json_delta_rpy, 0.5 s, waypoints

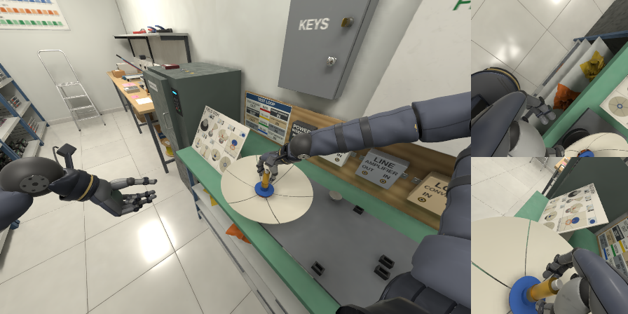R 523 -277 1032, 0 0 -100, 97 25 0, 34, tips 15 22 124, 24 71 125, 6 71 126, -10 40 66, -21 39 59. L 505 120 1112, 24 -92 -31, -6 -33 94, 41, tips 15 -19 125, 23 -75 126, 7 -75 125, -10 -40 66, -21 -39 60. Base. Camera 132 -27 1470, 76 -24 -61, -30 -95 0

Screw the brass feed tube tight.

{"right": {"position": {"x": 0.9, "y": -0.3, "z": 0.8}, "rotation": {"roll": 0.4, "pitch": -0.1, "yaw": 31.5}, "thumb": {"thumb_x": 0.2, "thumb_y": 0.1, "thumb_z": 0.0}, "index": {"index_x": 0.0, "index_y": 0.5, "index_z": 0.0}, "middle": {"middle_x": 0.0, "middle_y": -0.1, "middle_z": -0.1}, "ring": {"ring_x": 0.0, "ring_y": 0.0, "ring_z": 0.2}, "little": {"little_x": 0.4, "little_y": 0.0, "little_z": 0.0}}, "left": {"position": {"x": 0.6, "y": 0.9, "z": -0.3}, "rotation": {"roll": 0.1, "pitch": 0.1, "yaw": 0.0}, "thumb": {"thumb_x": 0.1, "thumb_y": 0.2, "thumb_z": 0.0}, "ring": {"ring_x": 0.0, "ring_y": -0.1, "ring_z": -0.2}, "little": {"little_x": 0.7, "little_y": 0.0, "little_z": -0.6}}}
